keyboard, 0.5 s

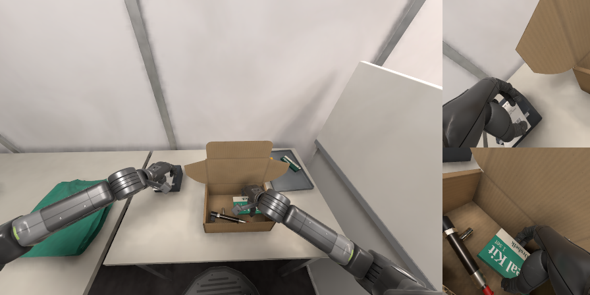R 114 595 295, 0 100 0, -18 0 98, 71, tips 15 4 124, 24 91 125, 7 89 125, -10 42 56, -22 42 51. L -214 523 363, 4 98 17, -23 18 -96, 36, tips 15 -21 124, 24 -72 126, 6 -73 125, -10 -41 66, -21 -40 59. Base. Camera 644, 0 68 74, 100 0 0

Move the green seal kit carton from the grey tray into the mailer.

R> d1 f25 x15
